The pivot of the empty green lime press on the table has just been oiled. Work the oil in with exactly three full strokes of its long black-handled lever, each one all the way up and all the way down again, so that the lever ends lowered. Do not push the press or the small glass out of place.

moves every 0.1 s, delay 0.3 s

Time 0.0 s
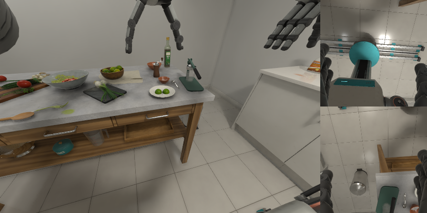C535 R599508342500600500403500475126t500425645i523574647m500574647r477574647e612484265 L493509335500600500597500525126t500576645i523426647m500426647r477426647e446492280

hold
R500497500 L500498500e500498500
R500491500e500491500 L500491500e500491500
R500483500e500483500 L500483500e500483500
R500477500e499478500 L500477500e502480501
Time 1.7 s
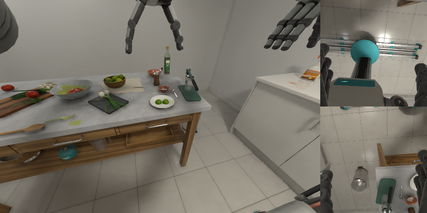C535 R599508342500600500403500475126t500425645i523574647m500574647r477574647e612484265 L493509335500600500597500525126t500576645i523426647m500426647r477426647e446491280

B500492507
B500481516
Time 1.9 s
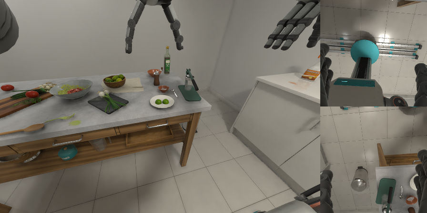C535 R599508342500600500403500475126t500425645i523574647m500574647r477574647e612484265 L493509335500600500597500525126t500576645i523426647m500426647r477426647e446492279

B500470525
B499459534
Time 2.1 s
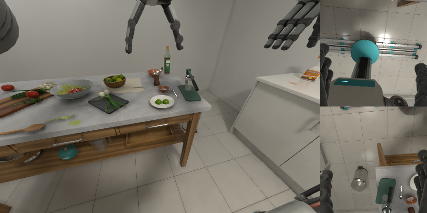C535 R599507342500600500403500475126t500425645i523574647m500574647r477574647e612484265 L493509335500600500597500525126t500576645i523426647m500426647r477426647e446492280

B498451541
R502501500 B496444546
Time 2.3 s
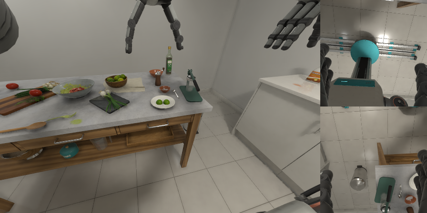C535 R599507342500600500403500475126t500425645i523574647m500574647r477574647e612484264 L493508335500600500597499525126t500576645i523426647m500426647r477426647e446492280

B493439550
B491436553
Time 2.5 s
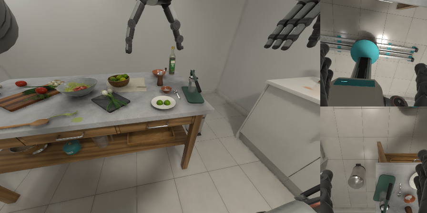C535 R599507342500600500403500475126t500425645i523574647m500574647r477574647e610484262 L493509335500600500597500525126t500576645i523426647m500426647r477426647e444492280

B488436553
B486439552
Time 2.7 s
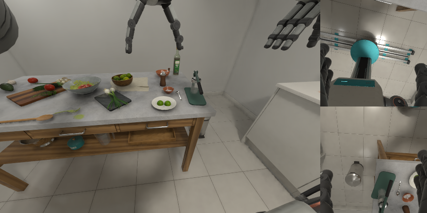C535 R599508342500600500403500475126t500425645i523574647m500574647r477574647e610484262 L493509335500600500597500525126t500576645i523426647m500426647r477426647e444491280

B485443550
B484449545
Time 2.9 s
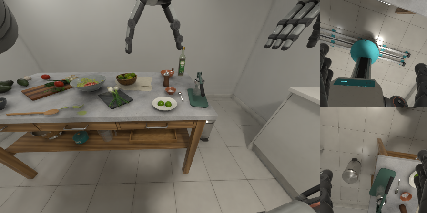C535 R599508342500600500403500475126t500425645i523574647m500574647r477574647e609484263 L493509335500600500597500525126t500576645i523426647m500426647r477426647e443491281

B484456539
B486465531
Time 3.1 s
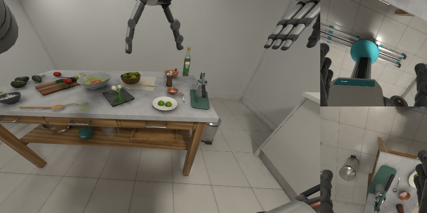C535 R599508342500600500403500475126t500425645i523574647m500574647r477574647e609484263 L493509335500600500597500525126t500576645i523426647m500426647r477426647e443492281

B489475523
B493485514
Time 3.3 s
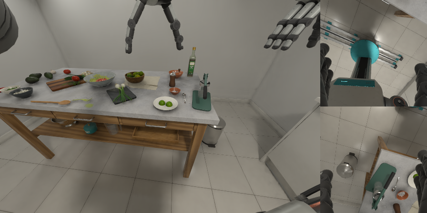C535 R599508342500600500403500475126t500425645i523574647m500574647r477574647e610484264 L493509335500600500597500525126t500576645i523426647m500426647r477426647e444491281

hold
L497500501
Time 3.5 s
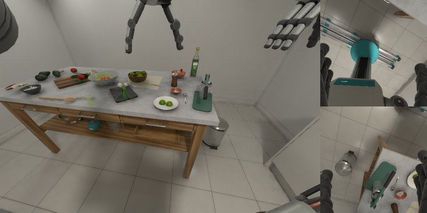C535 R599508342500600500403500475126t500425645i523574647m500574647r477574647e610484264 L493508335500600500597500525126t500576645i523426647m500426647r477426647e444492280

hold
hold
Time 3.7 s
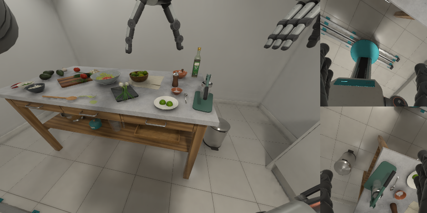C535 R599508342500600500403500475126t500425645i523574647m500574647r477574647e611484265 L493508335500600500597500525126t500576645i523426647m500426647r477426647e445492280

hold
hold
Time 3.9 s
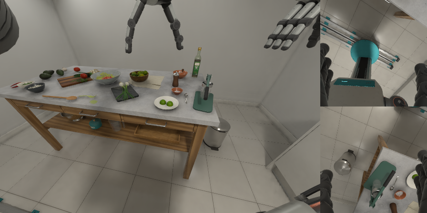C535 R599508342500600500403500475126t500425645i523574647m500574647r477574647e612484265 L493508335500600500597500525126t500576645i523426647m500426647r477426647e446492279

hold
hold
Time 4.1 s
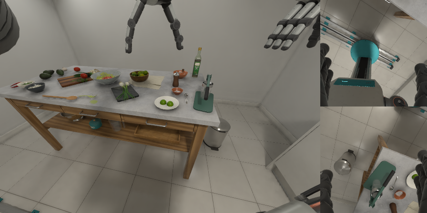C535 R599508342500600500403500475126t500425645i523574647m500574647r477574647e612484265 L493508335500600500597500525126t500576645i523426647m500426647r477426647e446492280

R497511509501503507500t500503500i500497500m500497500r500497500e515513507
R495523517502506514500t500509500i500491500m500491500r500491500e526524512
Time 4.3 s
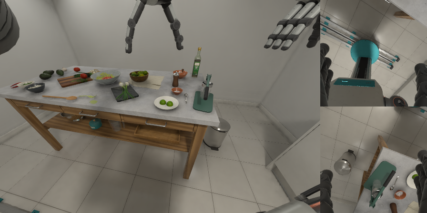C535 R599508342500600500403500475126t500425645i523574647m500574647r477574647e612484265 L493508335500600500597500525126t500576645i523426647m500426647r477426647e446492280

R497530521503506517500t500511500i500488500m500488500r500488500e525525510
R497531522503506517500t500510499i500489499m500489499r500489499e523524506
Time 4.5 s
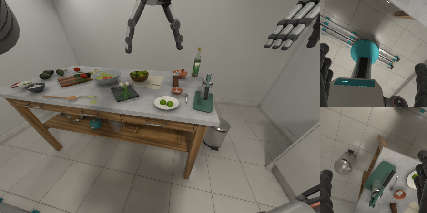C535 R598508342499600500403499476126t500425645i523574647m500574647r477574647e612484265 L493509335500600500597500525126t500576645i523426647m500426647r477426647e446492280

R495531520503507517500t500508499i500489499m500489499r500489499e523525506
R493532520503507517500t500507500i500489500m500489500r500489500e523527505
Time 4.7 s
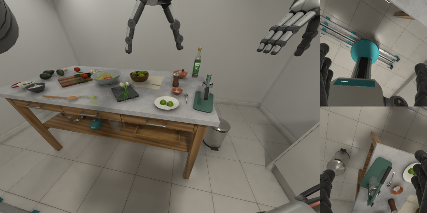C535 R597514347487599502403488481119t500430646i523567647m500567647r477567647e618489268 L493509335500600500597500525126t500576645i523426647m500426647r477426647e446491280

R494533521503506517500t500506500i500488500m500488500r500488500e522529504
R496534522503506518500t500507500i500487500m500487500r500487500e522531504
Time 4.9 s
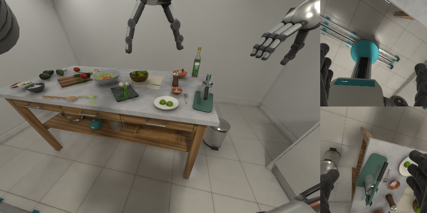C535 R596521351475597505404476485106t500437645i523560647m500560647r477560647e622494269 L493509335500600500597500525126t500576645i523426647m500426647r477426647e446492279

R496535521504507518500t500508500i500488500m500488500r500488500
R496534521504507517500t500509499i500488500m500488500r500488500
